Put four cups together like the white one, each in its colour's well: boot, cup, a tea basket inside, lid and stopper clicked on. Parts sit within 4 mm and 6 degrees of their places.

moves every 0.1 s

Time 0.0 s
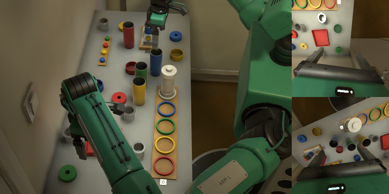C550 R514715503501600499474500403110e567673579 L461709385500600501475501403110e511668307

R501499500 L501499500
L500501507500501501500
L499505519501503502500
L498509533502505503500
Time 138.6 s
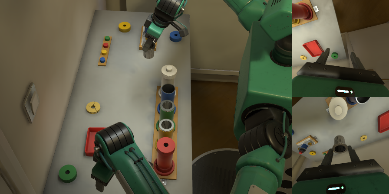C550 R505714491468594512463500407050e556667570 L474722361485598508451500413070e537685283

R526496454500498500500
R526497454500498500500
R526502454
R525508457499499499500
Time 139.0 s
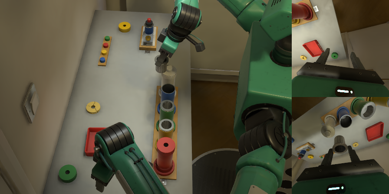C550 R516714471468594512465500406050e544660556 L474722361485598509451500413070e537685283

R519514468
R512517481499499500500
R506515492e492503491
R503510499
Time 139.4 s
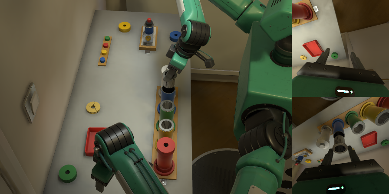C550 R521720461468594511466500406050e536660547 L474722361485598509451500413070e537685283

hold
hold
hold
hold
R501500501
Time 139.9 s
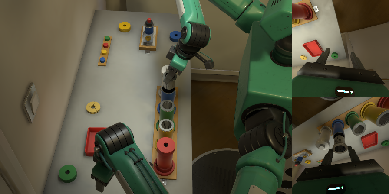C550 R522722461468594511466499406050e536660547 L474722361485598509451500413070e537685283

hold
hold
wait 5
R501506501
R501512502500499500500
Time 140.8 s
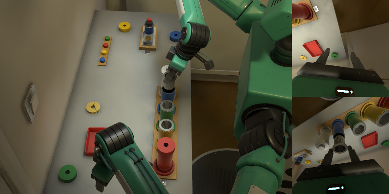C550 R522723461468594511466499406050e536661547 L474722361485598509451500413070e537685283

R501518502
R501522501
R502523500
R502521500
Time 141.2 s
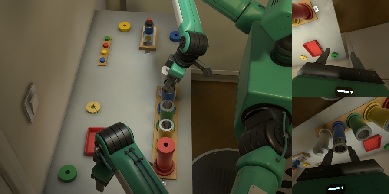C550 R522732461468594511467500406050e533667546 L474722361485598509451500413070e537685283

R502515500
R501509501
hold
hold
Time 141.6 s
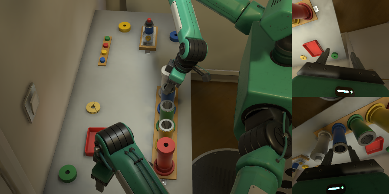C550 R522737461468594511467500406050e532670546 L474722361485598509451500413070e537685283

hold
R501499500500500500512
hold
hold
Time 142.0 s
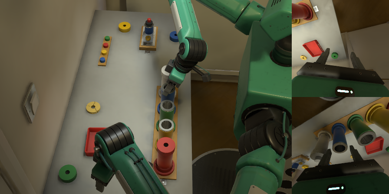C550 R522737461468594511467500406062e532670546 L474722361485598509451500413070e537685283

hold
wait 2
R500487503
R498475507
R492470519500501500500
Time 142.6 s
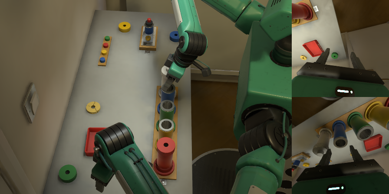C550 R521732462468594511467500406062e534667548 L474722361485598509451500413070e537685283

R486470531
R483479542500501500500e534498538
R482490548500502501500
R484499550
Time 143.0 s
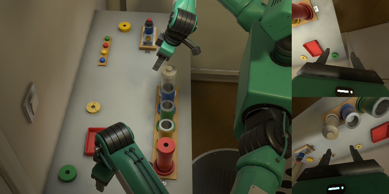C550 R512723482468594511465499406062e548667563 L474722361485598509451500413070e537685283

R486505550501502500518
R490509550
R493511550500502500500e538517529
R497513551e542515527
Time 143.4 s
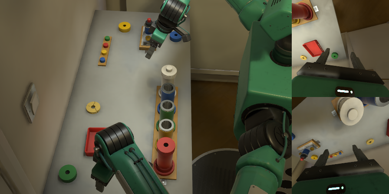C550 R507728504469594512463499407080e565674578 L474722361485598509451500413070e537685283

R500513551500502501500
R504513551501502501500
R507513550501502500500
R511514549500502500500
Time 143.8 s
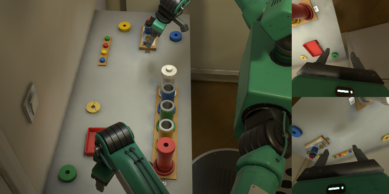C550 R509734526469594513460500408080e584682588 L474722361485598509451500413070e537685283

R515514549500502500500
R519513548
R522513546501502500500
R524513544
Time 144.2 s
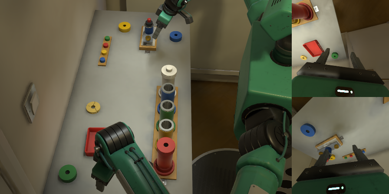C550 R518740547469594514458500409080e607690593 L474721362485598509451500413070e537685283

R527514542500502500500
R529516541
R531517538500502501500
R532520536
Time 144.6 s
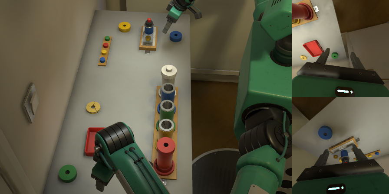C550 R530748565469594514456499410080e630695592 L474722362485598509451500413070e537685283

R531523532501502500500
R524524523
R515522514e517504493
R508516506e507503497
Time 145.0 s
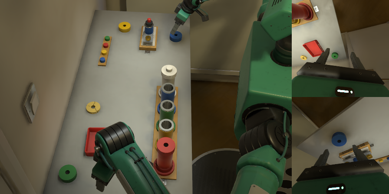C550 R539757573469594515455500411080e645698588 L474722362485598508451500413070e537685283

R503509502e501502499
R501504500
hold
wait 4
R500499499
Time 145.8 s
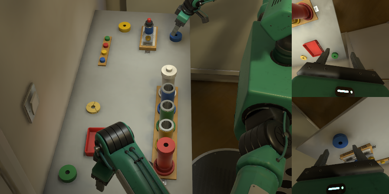C550 R539760574469594516455500411080e646698588 L474722362485598508451500413070e537685284

R500499498
hold
hold
hold
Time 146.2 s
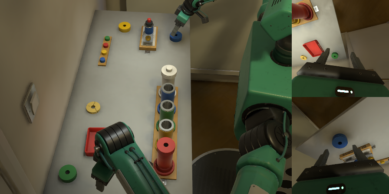C550 R539760573469594516455500411080e645698588 L474722362485598508451500413070e537685283

R501511500
R501521500499500500500
R501522499
R500517499
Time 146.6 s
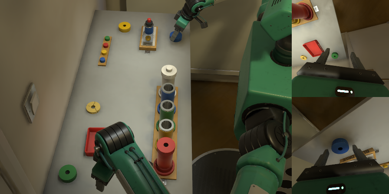C550 R539767574469594515455499411080e644698588 L474722362485598508451500413070e537685283

R501511499
R501506500500500500470
R501503500
hold
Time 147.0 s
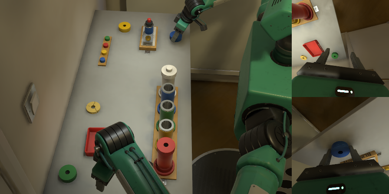C550 R539771573469594515455499411058e643698589 L474721362485598508451500413070e537685283

hold
R499488497
R497474492500501500492
R491466481499501499500
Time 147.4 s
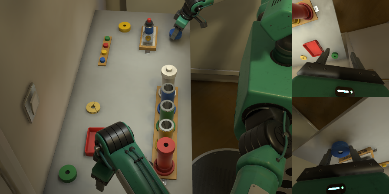C550 R538764571470594515454499411058e643698589 L474721362485598508451500413070e537685283

R486464470499502498500
R483466463499503498500
R482470458498503498500
R483473455498503498500e450487507 Le500500500
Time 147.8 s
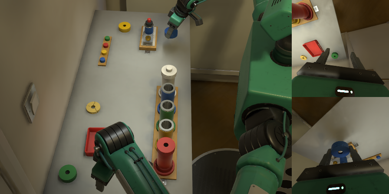C550 R530750554474595514450499413058e628695592 L474722362485598508451500413070e537685284

R484475454498503498500
R485477453498503497500
R486479452498503497500
R488480452498503498500
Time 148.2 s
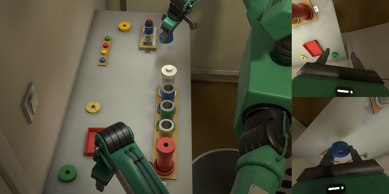C550 R523740533478597513446499416058e604688592 L474722362485598508451500413070e537685283

R490480451498503498500e445479489
R491481450498503497500e444477485
R492481449498503497500e444478480
R495483448498503498500e447480477
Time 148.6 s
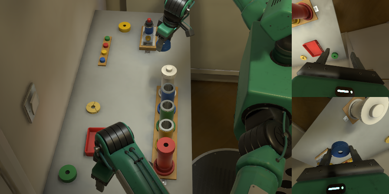C550 R519732511483598511442499419058e579679586 L474722361485598508451500413070e537685283

R497483448498503498500e450480474
R499484449497503497500e453483471
R500486448497503497500e454483466
R502488447498503498500e456483464
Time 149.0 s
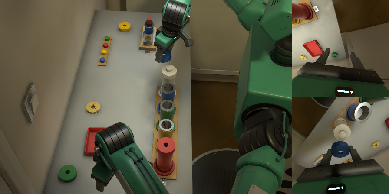C550 R519725488488599509437500422058e558670572 L474722361485598508451500413070e537685283

R504490447498504498500e458485460
R506496447497504497500e462489460
R507502449497503497500e465493460
R506511463
